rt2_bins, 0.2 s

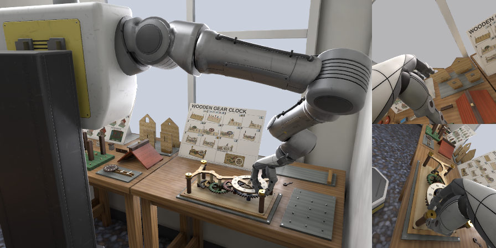R 355 -476 96, -2 -1 -100, 52 86 -1, 15, tips 16 36 133, 26 69 135, 6 66 135, -11 45 63. L 648 201 370, 0 0 -100, -100 0 0, 104, tips 9 10 133, 25 -112 135, 6 -113 135, -11 -113 131. Base. Camera -565 -524 607, 90 32 -29, 33 -94 -2

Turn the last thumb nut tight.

0 128 129 128 128 129 75 254 128 128 128 128 127 128 128 128 128 128 128 127 128 128 128 128 128 128 0 128 128 128 128 128 128 128 128 128 128 128 128 128 128 128
